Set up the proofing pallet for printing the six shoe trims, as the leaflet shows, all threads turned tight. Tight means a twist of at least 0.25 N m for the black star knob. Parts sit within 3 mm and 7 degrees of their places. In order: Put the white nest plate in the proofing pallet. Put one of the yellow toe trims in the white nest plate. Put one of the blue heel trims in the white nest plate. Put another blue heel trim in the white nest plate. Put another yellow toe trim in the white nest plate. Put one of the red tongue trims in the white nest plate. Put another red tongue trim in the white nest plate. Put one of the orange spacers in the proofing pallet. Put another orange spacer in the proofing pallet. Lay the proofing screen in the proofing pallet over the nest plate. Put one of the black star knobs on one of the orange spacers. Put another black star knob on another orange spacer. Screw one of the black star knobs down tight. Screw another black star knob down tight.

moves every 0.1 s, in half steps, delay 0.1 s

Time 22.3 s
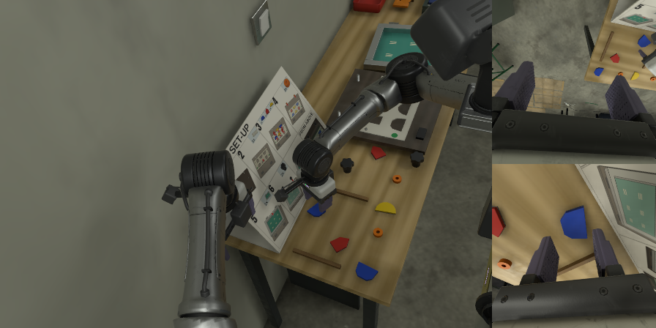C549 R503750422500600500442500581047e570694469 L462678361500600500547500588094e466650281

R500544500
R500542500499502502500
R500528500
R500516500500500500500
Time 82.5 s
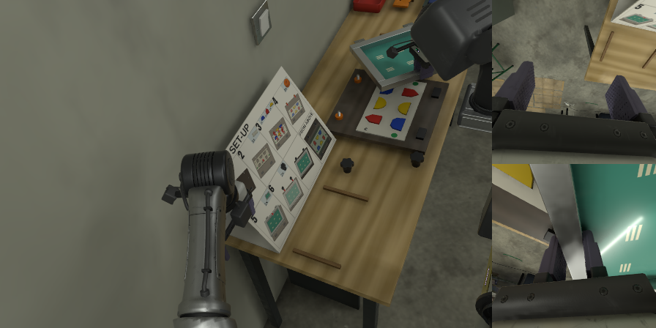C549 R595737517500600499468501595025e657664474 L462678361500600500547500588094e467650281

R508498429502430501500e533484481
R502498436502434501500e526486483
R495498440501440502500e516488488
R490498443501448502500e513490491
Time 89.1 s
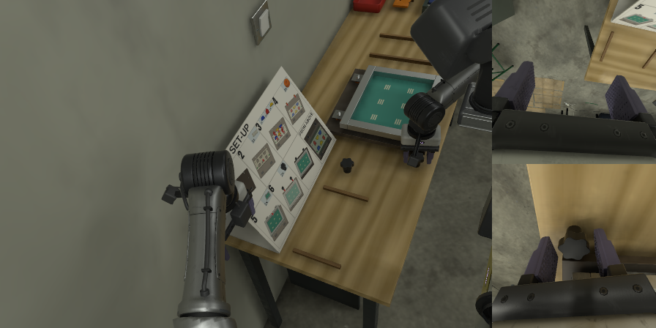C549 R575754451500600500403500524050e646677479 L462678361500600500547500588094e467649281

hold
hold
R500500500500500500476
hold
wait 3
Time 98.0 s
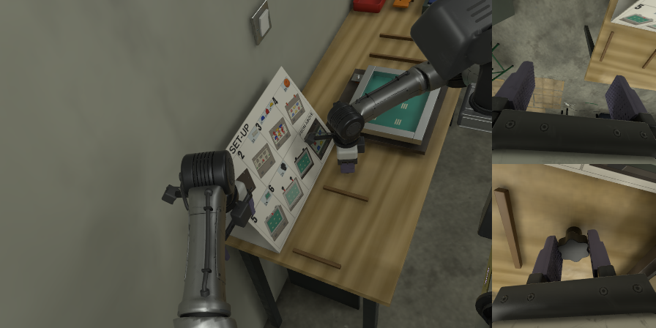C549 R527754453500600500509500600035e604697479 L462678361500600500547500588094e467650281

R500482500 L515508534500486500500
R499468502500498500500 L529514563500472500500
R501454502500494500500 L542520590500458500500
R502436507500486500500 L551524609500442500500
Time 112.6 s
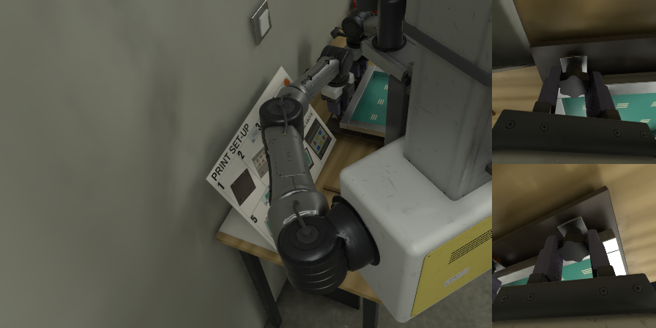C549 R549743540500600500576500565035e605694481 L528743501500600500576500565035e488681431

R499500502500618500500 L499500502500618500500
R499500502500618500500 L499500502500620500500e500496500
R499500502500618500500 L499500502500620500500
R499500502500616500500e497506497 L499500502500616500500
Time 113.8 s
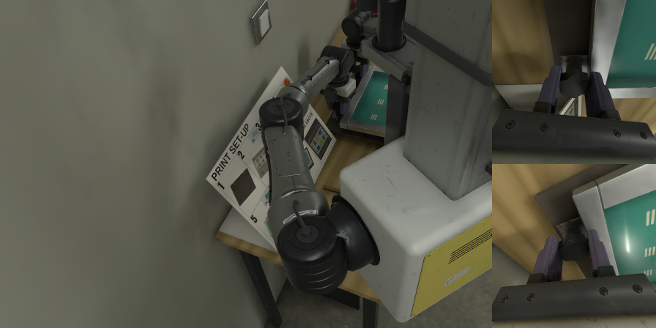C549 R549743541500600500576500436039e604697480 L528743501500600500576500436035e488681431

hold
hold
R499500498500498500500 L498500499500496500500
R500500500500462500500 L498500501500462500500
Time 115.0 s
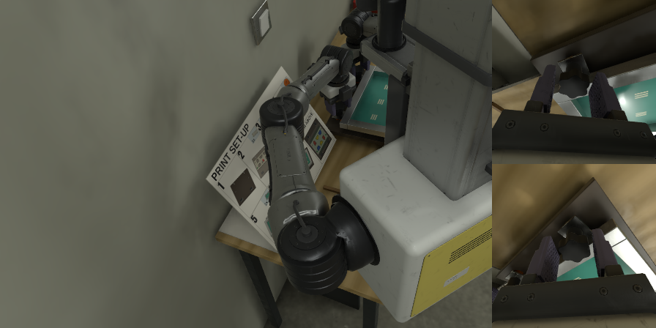C549 R549743541500600500582500557046e605694481 L528743501500600500582500557046e489681431

R500500500500382500500 L500500500500382500500e497498497
R500500500500382500500 L500500500500382500500
R500500500500382500500 L500500500500382500500
R500500500500382500500 L500500500500382500500e497498497
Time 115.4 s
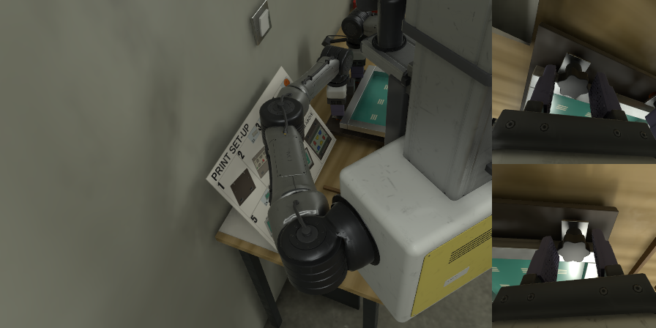C549 R549743541500600500513500599046e606692482 L528743501500600500513500599046e489681431

R500500500500384500500 L500500500500384500500
R500500500500418500500 L500500500500418500500
R500498500500464500500 L500500500500464500500
L500500500
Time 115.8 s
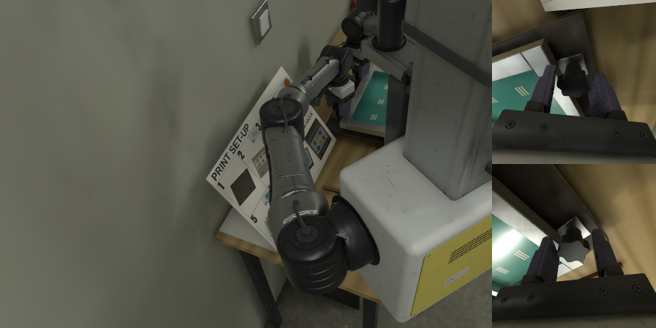C549 R549743541500600500442500581046e606691482 L528743501500600500442500582046e489681431

R500500500500500500500
L500500500500500500500
hold
R500500500500500500478 L500500500500500500478
hold
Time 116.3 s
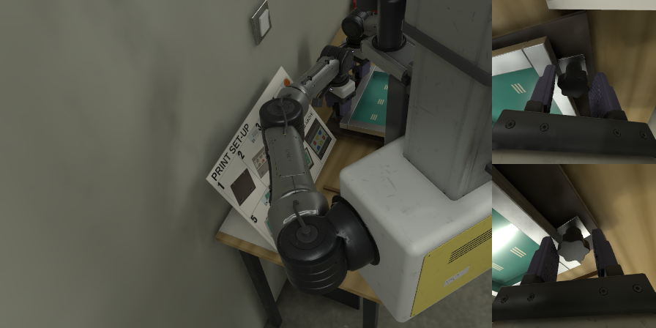C549 R549743541500600500439500580046e606691482 L528743501500600500439500580046e489681431

hold
hold
hold
hold
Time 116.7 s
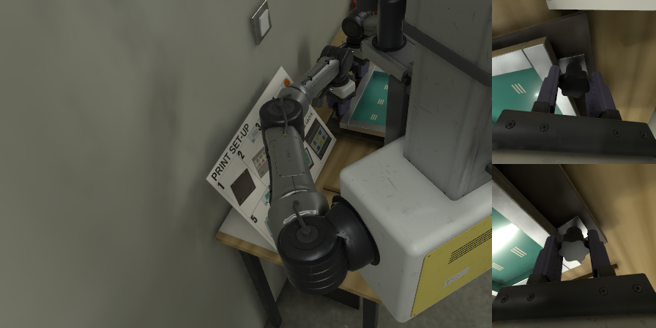C549 R549743540500600500439500579035e606691482 L528743501500600500440500580036e489681431

R499500502500504500500 L500500500500504500500
R499500502500538500500e499496502 L500500500500538500500
R500500500500582500500 L500500500500582500500
R500500500500610500500 L500500500500610500500e500496500
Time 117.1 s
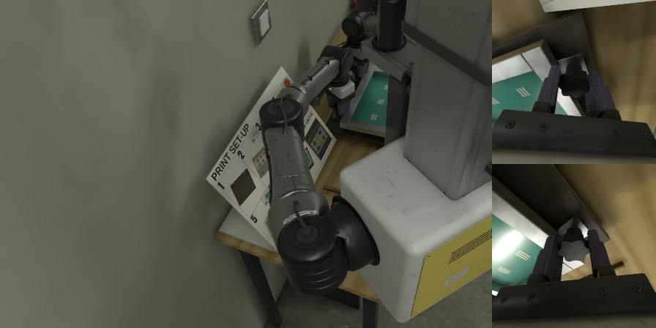C549 R549743540500600500454500589035e606690482 L528743501500600500454500589035e488682431

R499500502500618500500 L500500500500616500500
R499500502500618500500 L499500502500618500500
R499500502500618500500 L499500502500618500500
R499500502500618500500 L499500502500618500500e500496500
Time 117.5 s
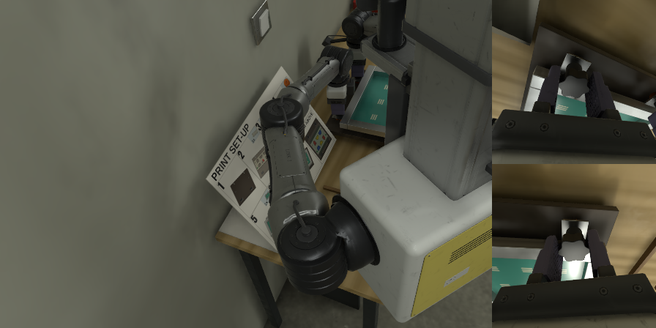C549 R549743540500600500533500594035e606692482 L528743501500600500534500594035e489681431

R499500502500618500500 L499500502500618500500
R499500502500618500500e498504499 L499500502500618500500
R499500502500620500500 L499500502500618500500
R499500502500618500500 L499500502500618500500
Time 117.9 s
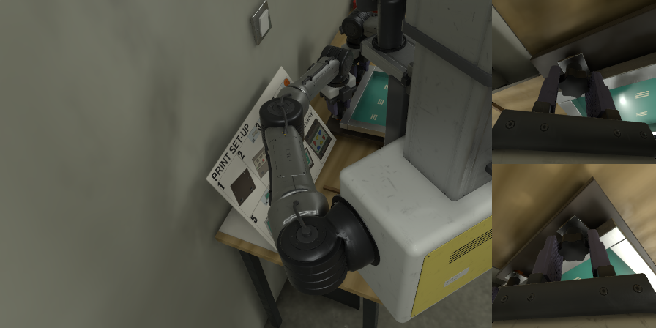C549 R549743540500600500592500539035e605694481 L528743501500600500592500539035e488681431

R499500502500618500500 L499500502500620500500e500496500
R499500502500618500500 L501500502500618500500
R499500502500616500500 L501500502500616500500
R499500502500582500500 L501500502500580500500
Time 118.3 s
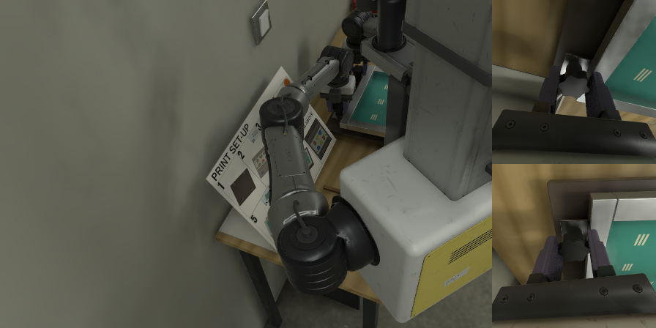C549 R549743540500600500591500458035e605696480 L528743501500600500591500458035e488681431

R499500502500536500500 L501500502500536500500
hold
hold
L499500502500500500500
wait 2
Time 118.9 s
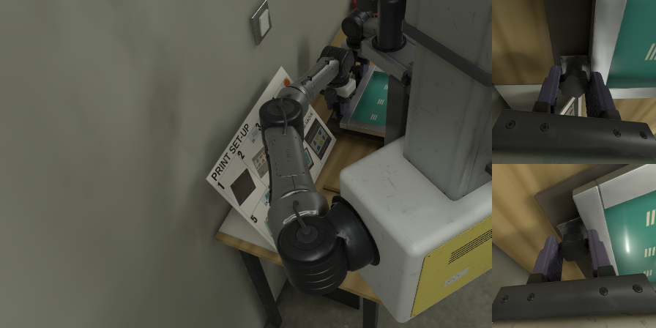C549 R549743540500600500577500436035e604697480 L528743501500600500576500435035e488681431

hold
R499500502500500500511 L499500502500500500511
hold
hold
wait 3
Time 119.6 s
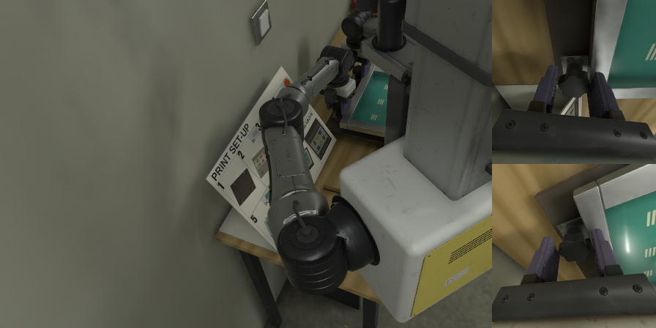C549 R549743541500600500577500436046e604697480 L528743501500600500576500435046e488681431

L502500499500498500500
R501500498500472500500 L502500499500470500500
R500500500500426500500 L502500501500426500500
R500500500500394500500 L500500500500394500500
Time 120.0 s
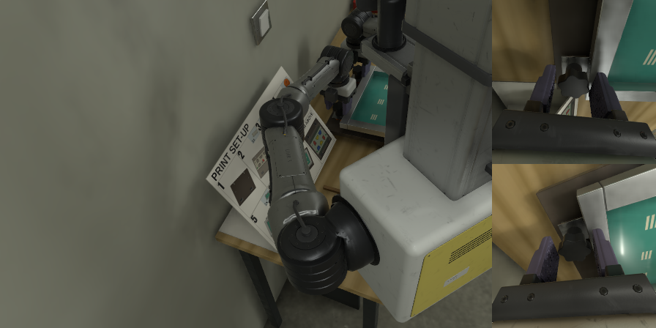C549 R549743540500600500584500446046e604697480 L528743501500600500585500447046e488681431

R500500500500384500500 L500500500500384500500e500498500
R500500500500382500500 L500500500500382500500
R500500500500380500500 L500500500500382500500
R500500500500380500500 L500500500500382500500
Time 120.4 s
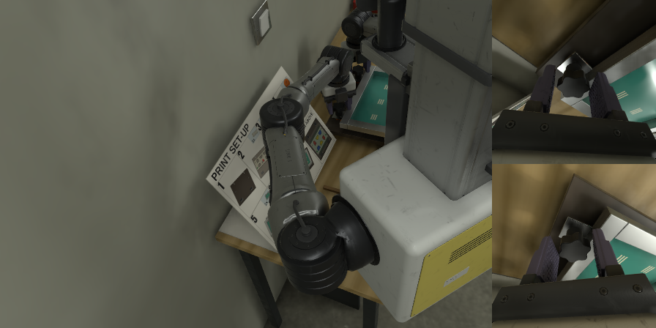C549 R549743541500600500597500525046e605695481 L528743501500600500597500525046e489682431

R500500500500382500500e503484505 L500500500500382500500e498498499
R500500500500382500500 L500500500500382500500
R501498502500382500500 L500500500500382500500
R502500501500382500500 L500500500500382500500e500500500
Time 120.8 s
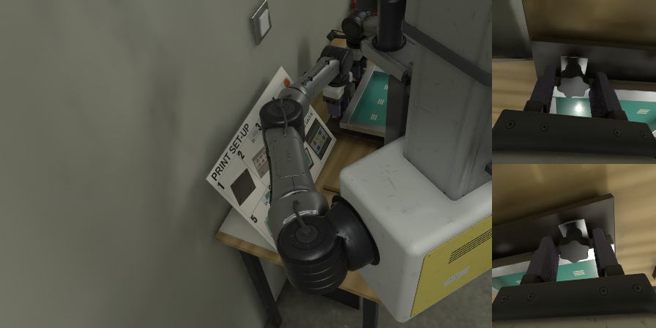C549 R549743541500600500546500589046e605693481 L528743501500600500547500588046e489682431

R500500500500382500500 L500500500500382500500
R500500500500382500500 L500500500502382501500
R500500500500382500500 L500500500500382500500e498500499
R500500500500412500500 L500500500500410500500
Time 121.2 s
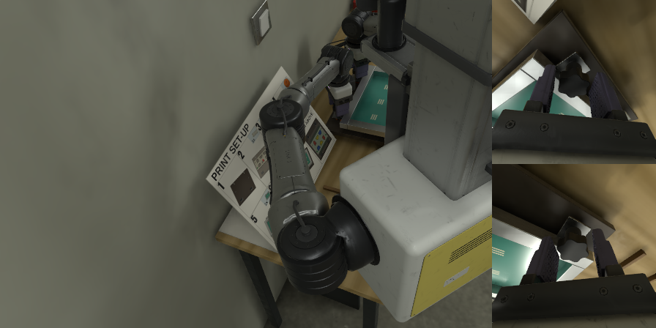C549 R549743541500600500466500594046e606692482 L528743501500600500466500594046e489683431

R500500500500456500500 L500500500500454500500
R500500500500488500500
hold
R498500499500500500478 L500500500500502500478
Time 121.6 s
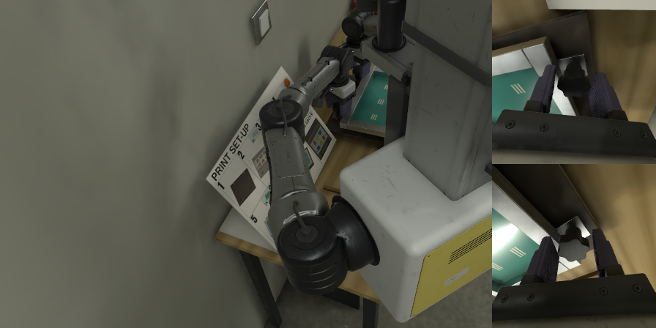C549 R549743541500600500439500579046e606691482 L528743501500600500439500579046e489682431

hold
L500500500500500500500
hold
hold
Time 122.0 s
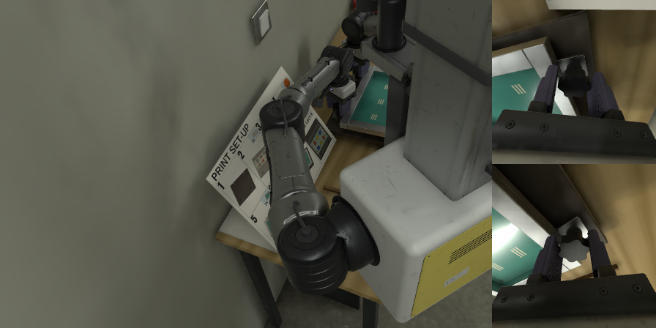C549 R549743540500600500439500579035e606691482 L528743501500600500439500580037e489682431

hold
hold
R499500502502530501500 L500500500500530500500
R499500502502574501500e502498501 L500500500500574500500
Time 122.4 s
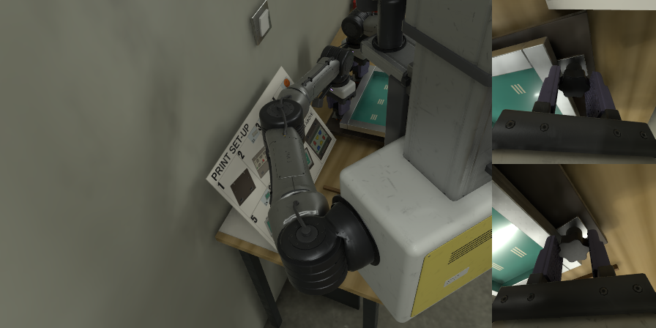C549 R549743540500600499440501580035e606691482 L528743501500600500440500580035e489682431

R499500502500608500500 L500500500500606500500
R499500502500618500500 L500500500500616500500
R499500502502618501500 L500500500500618500500e498496499
R499500502500618500500 L499500502500618500500
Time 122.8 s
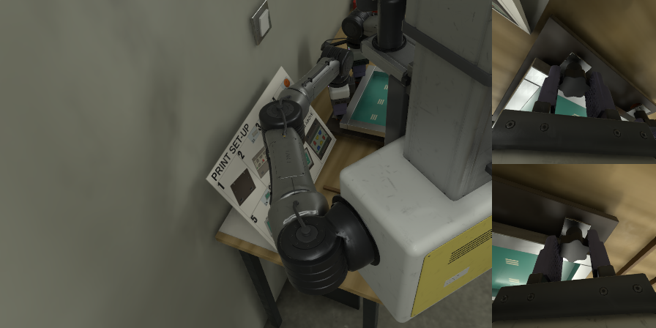C549 R549743540500600500509500600035e606692482 L528743501500600500509500600035e488683431

R499500502500618500500 L499500502500618500500
R499500502501620498500 L499500502500620500500
R499500502500620500500e499506498 L499500502500620500500e500494500
R499500502500618500500 L499500502500618500500
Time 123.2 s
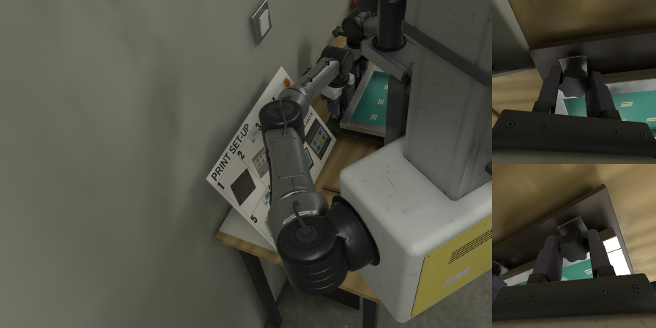C549 R549743540500600500580500560035e605694481 L528743501500600500580500560035e488683431

R499500502500618500500 L499500502500618500500
R499500502500618500500 L499500502500618500500
R499500502500618500500 L501500502500618500500e502496501
R499500502500618500500e496508499 L501500502500618500500
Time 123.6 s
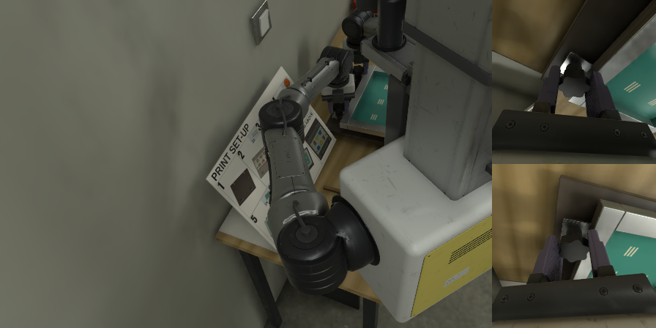C549 R549743540500600500598500481035e605696480 L528743501500600500598500481035e488682431

R499500502500590500500 L501500502500590500500
R499500502500544500500 L501500502500546500500
R499500502500512500500
hold
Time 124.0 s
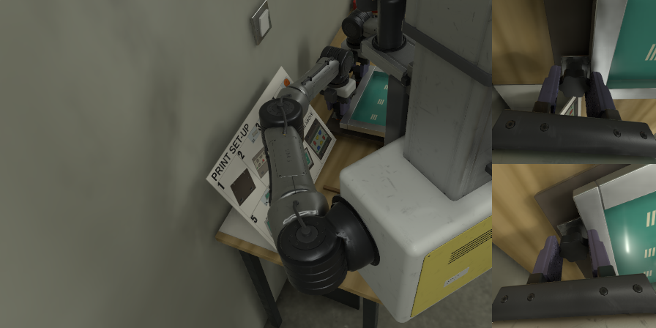C549 R549743540500600500577500436035e604697480 L528743501500600500576500435035e488681431

R499500502500500500511 L501500502500498500511
hold
hold
L501500502500500500500
hold
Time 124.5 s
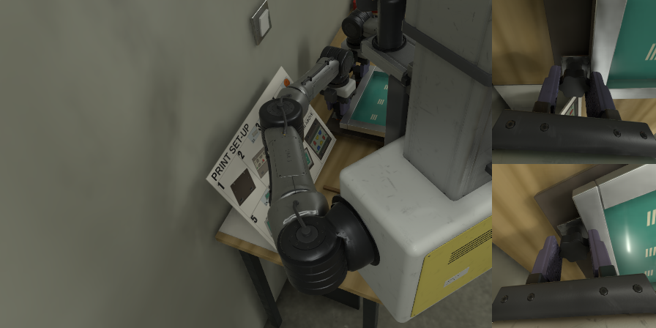C549 R549743541500600500576500435041e604697480 L528743501500600500576500435035e488681431

hold
hold
R501500498500470500500 L500498500500470500500
R500500500500426500500 L500498500500426500500
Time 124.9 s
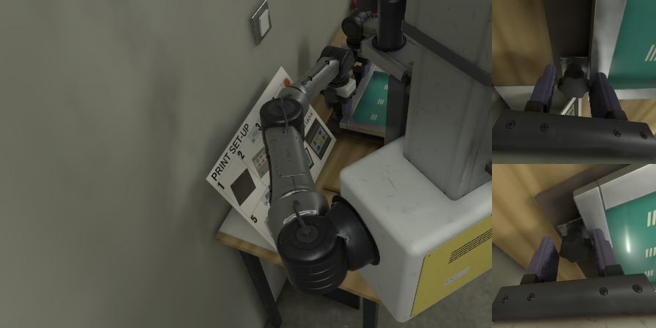C549 R549743541500600500576500435046e604697480 L528743501500600500576500435046e489682431

R500500500500394500500 L500500500500394500500
R500500500500384500500 L500500500500382500500e500500500
R500500500500380500500 L500500500500380500500
R500500500500380500500 L500500500500382500500
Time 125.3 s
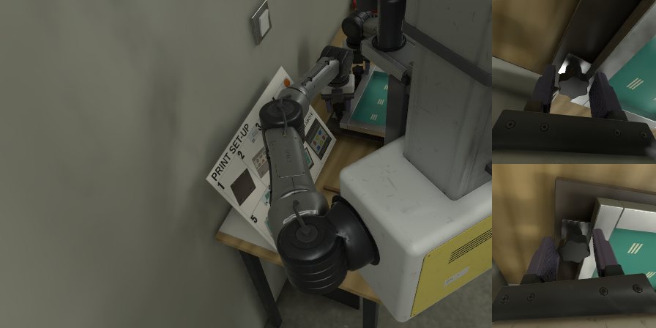C549 R549743541500600500600500494046e605696480 L528743501500600500600500494046e489682431

R500500500500382500500e505486506 L500502500500382500500e500500500
R500500500500382500500 L500500500500382500500
R500498500500382500500 L500498500500382500500
R500500500500382500500 L500500500500382500500e499502498
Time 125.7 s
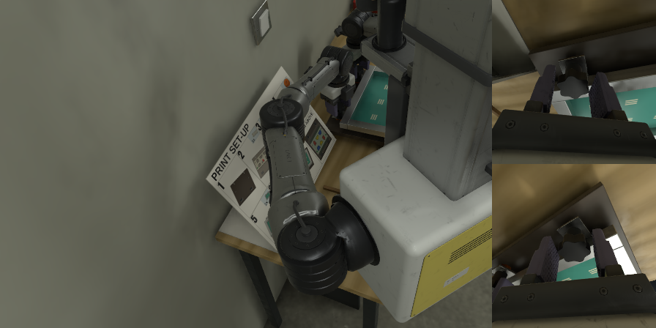C549 R549743541500600500571500570046e605693481 L528743501500600500572500570046e489682431

R500500500500382500500 L500502500500382500500
R500500500500382500500 L500500500500382500500e500498500
R500500500500382500500 L500500500500382500500
R500500500500382500500 L500500500500382500500
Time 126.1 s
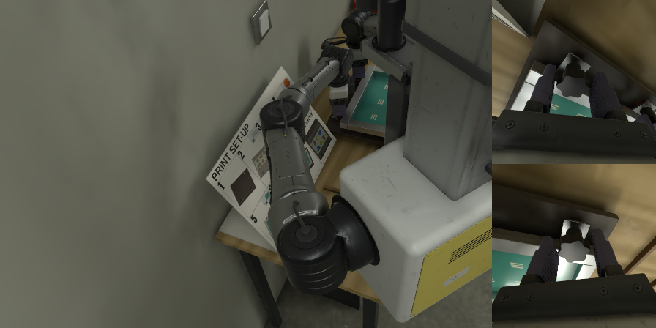C549 R549743541500600500496500600046e605692482 L528743501500600500496500600046e489683431

R500500500500410500500 L500500500500410500500
R500500500500456500500e501488502 L500500500500456500500
R500500500 L500500500500488500500
hold
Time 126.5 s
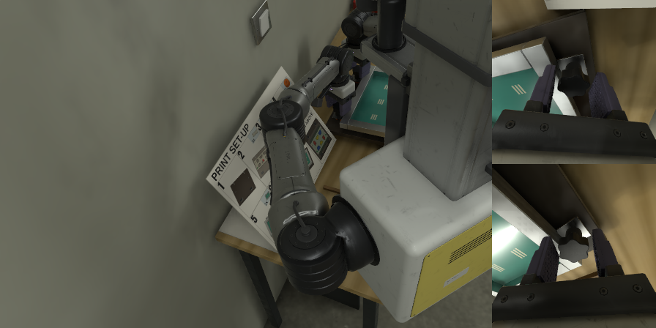C549 R549743540500600500440500580046e606691482 L528743501500600500440500580046e489683431

hold
R500500500500500500478 L501500498500502500478
R500500500 L500500500
hold
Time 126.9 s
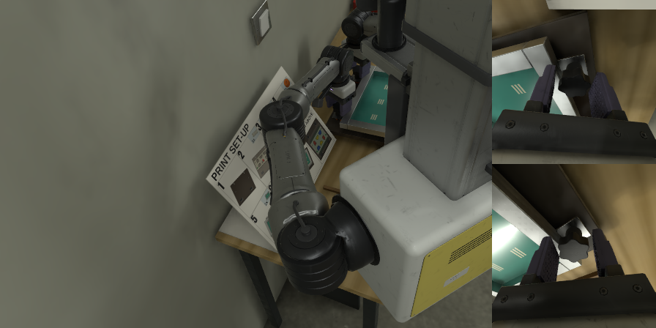C549 R549743541500600500439500580046e606690482 L528743501500600500440500580046e489683431

hold
hold
hold
hold
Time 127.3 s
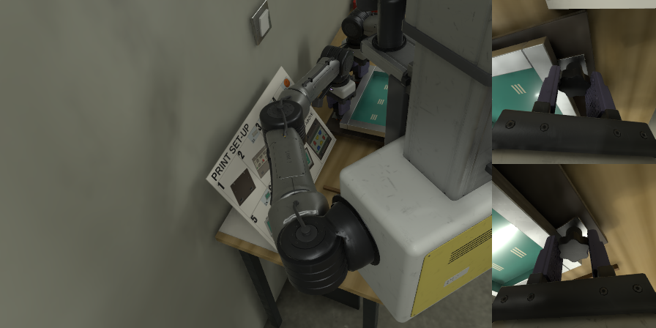C549 R549743541500600500440500580035e606690482 L528743501500600500440500580035e489683431

R499500502502528501500 L500500500500528500500e498494499
R500500500502574501500 L500500500500574500500
R499500502500606500500 L500500500500606500500
R499500502500618500500 L500500500500616500500e498496499
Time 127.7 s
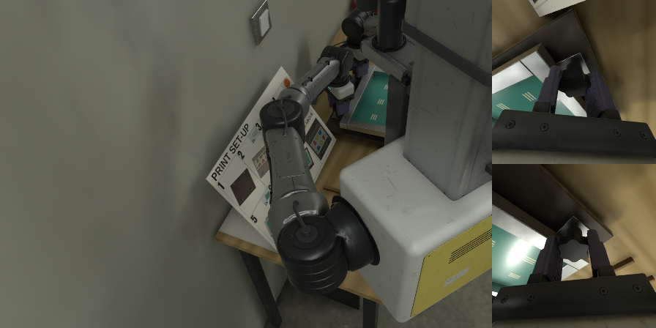C549 R549743540500600500468500595035e606691482 L528743501500600500469500595035e489682431

R499500502502618501500 L498500501500618500500
R499500502502618501500 L499500502500618500500
R499500502500618500500 L499500502500618500500
R499500502500618500500e499506498 L499500502500618500500e500496500
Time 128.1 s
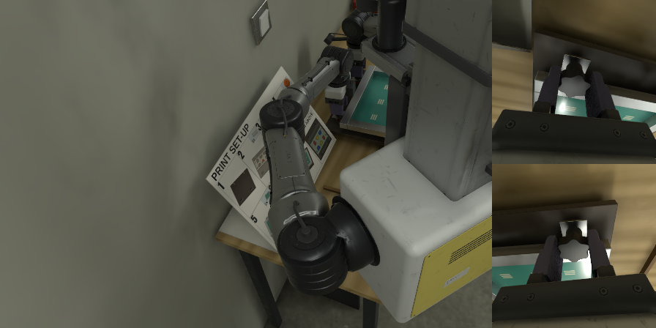C549 R549743540500600500549500587035e605693481 L528743501500600500548500587035e489682431

R499500502500618500500 L499500502500620500500
R499500502500618500500 L499500502500620500500
R499500502501620498500 L499500502500618500500
R499500502501620498500 L501500504500618500500e502494499
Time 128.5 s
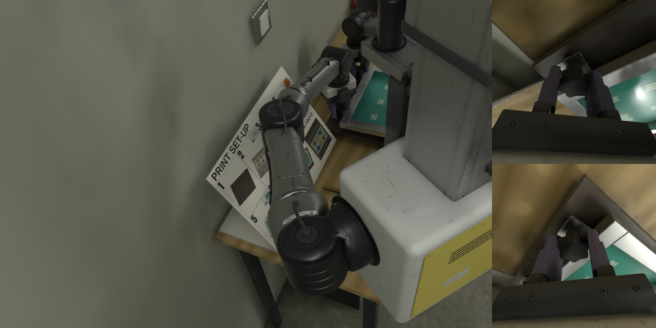C549 R549743540500600500597500523035e605695481 L528743500500600500598500522035e488682431

R499500502501618498500 L501500504500618500500
R499500502501616498500e497506497 L501500502500618500500
R499500502500588500500 L501500502500590500500
R499500502500546500500 L501500502500546500500
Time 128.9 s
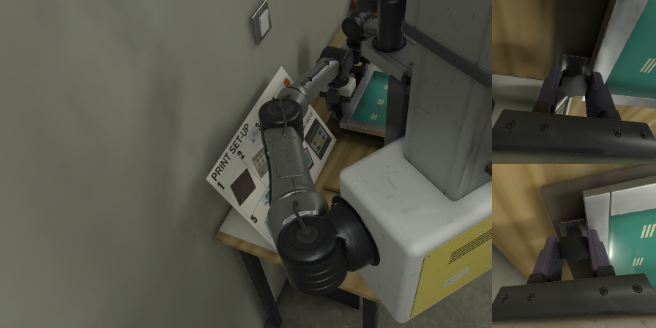C549 R549743540500600500583500445035e604697480 L528743500500600500583500444035e488682431

hold
hold
L499500502500500500500
hold
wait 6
